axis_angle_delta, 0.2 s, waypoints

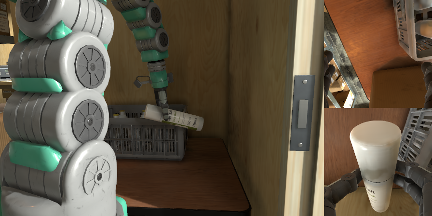R 568 -250 929, 11 -11 -99, 94 34 7, 40, tips 0 -29 145, 12 28 146, -12 29 147. L 677 191 983, 0 0 -100, -18 -98 0, 126, tips 0 75 145, 12 -74 147, -12 -74 147. Camera -276 -465 1113, 95 25 -19, 25 -97 -3

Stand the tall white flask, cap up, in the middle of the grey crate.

right position: 1.7 1.1 4.9; rotation: 0.96 0.21 -0.21 9.8; gripper: 2.5; thumb: 0.0 3.3 -1.4; index: 0.0 -2.5 -0.8; middle: 0.0 -2.6 -0.9
left position: 0.0 0.0 0.0
